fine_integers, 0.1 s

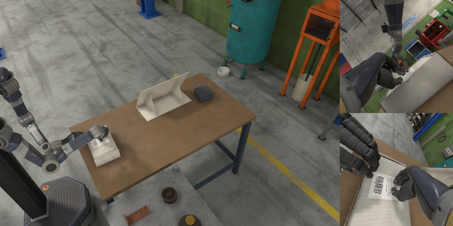R 517 -48 895, 1 4 -100, 16 99 4, 12, tips 17 36 121, 21 63 124, 4 65 124, -12 69 122, -27 72 109. L 414 -53 916, 85 5 -52, -53 15 -84, 23, tips 15 -28 124, 21 -66 125, 4 -66 125, -12 -67 121, -27 -69 110. Base. Camera 616 -1258 2186, 22 68 -69, 94 -34 -4
51685,-4824,89492,2596,31238,670,1241,1656,3634,12142,2052,6256,12372,444,6493,12361,-1247,6940,12158,-2749,7208,10916,41411,-5344,91585,-14740,16662,-7628,2277,1515,-2793,12427,2088,-6559,12510,406,-6581,12514,-1223,-6661,12150,-2726,-6862,10956,0,0,0

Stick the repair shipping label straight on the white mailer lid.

52375,-4797,88991,2585,31292,534,2878,1537,2555,12422,2056,6828,12521,437,6871,12528,-1249,6960,12163,-2749,7194,10916,39341,-1836,94225,-15747,17664,-7414,2955,1457,-2497,12423,2087,-6841,12512,407,-6958,12517,-1222,-6936,12149,-2731,-7134,10952,-2,-12,1
